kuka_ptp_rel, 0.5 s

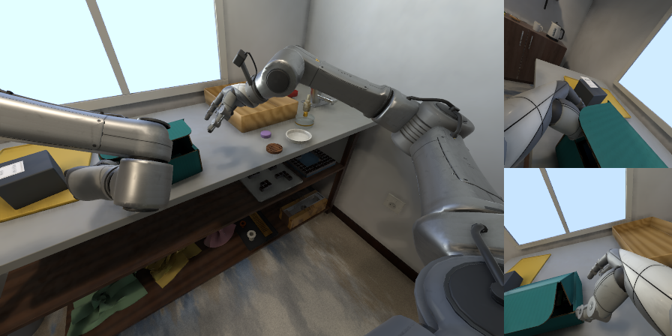R joints 68 67 -43 101 -97 55 -105, 652 -123 152, 6 73 -68, 99 -13 -6, 39, tips 12 13 134, 16 89 135, 7 47 80, -11 43 71. L joints 110 41 -97 118 -125 116 26, 608 141 102, 91 0 -42, 0 -100 0, 0, tips 17 -42 134, 18 -58 135, 7 -49 69, -11 -46 61. Torso joints 482. Base. Head -22 38. Camera 134 -34 393, 73 -30 -62, -38 -92 0

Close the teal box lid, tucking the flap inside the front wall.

R: PTP_REL {A1 0.93, A2 -4.02, A3 2.23, A4 -10.40, A5 14.62, A6 4.88, A7 -18.81}
R: GRIP(53.6)
R: SET_thumb({thumb_x -0.2, thumb_y -5.9, thumb_z 0.3})
R: SET_index({index_x 0.0, index_y 5.4, index_z 0.4})
